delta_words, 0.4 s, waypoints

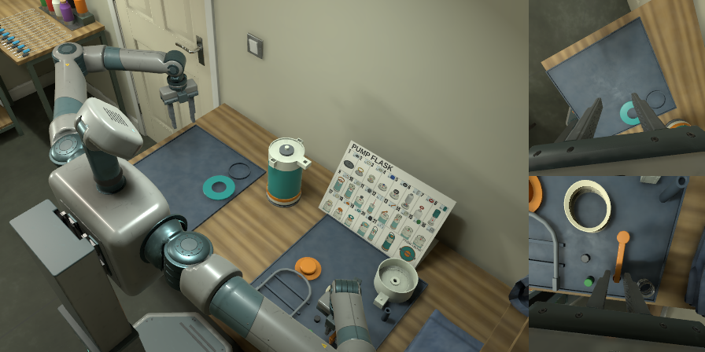R 228 1338 581, 1 100 0, 72 0 -69, 29. L -294 1135 1329, 0 100 0, 88 0 48, 64. Base. Camera 1393, 1 73 68, 100 -1 0

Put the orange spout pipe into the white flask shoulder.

R right 1 near 1 close 29 L right 0 B500500500
